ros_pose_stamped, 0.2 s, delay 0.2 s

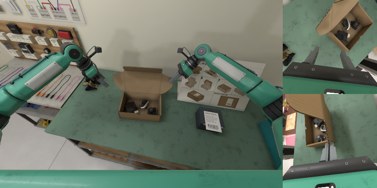R 640 -172 185, -11 63 -77, 97 -11 -23, 2. L 605 203 209, 9 -42 -90, -88 -46 12, 65. Base. Head 0 50. Camera 132 1 670, 64 0 -77, 0 -100 0
right_pose: {position: {x: 0.6398, y: -0.1718, z: 0.1853}, orientation: {x: -0.727, y: -0.597, z: -0.166, w: 0.296}}
right_gripper: {position: 0.0021}
left_pose: {position: {x: 0.6055, y: 0.2033, z: 0.2093}, orientation: {x: 0.842, y: -0.492, z: 0.149, w: 0.161}}
left_gripper: {position: 0.0655}
base: {forward: 0.0000, left: 0.0000, turn_left: 0.000}
head: {pan: 0.001, tilt: 0.873}

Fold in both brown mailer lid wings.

right_pose: {position: {x: 0.6397, y: -0.1726, z: 0.1844}, orientation: {x: -0.727, y: -0.597, z: -0.165, w: 0.296}}
right_gripper: {position: 0.0000}
left_pose: {position: {x: 0.6755, y: 0.1917, z: 0.2225}, orientation: {x: 0.691, y: -0.645, z: 0.132, w: 0.299}}
base: {forward: 0.0000, left: -0.0001, turn_left: 0.000}
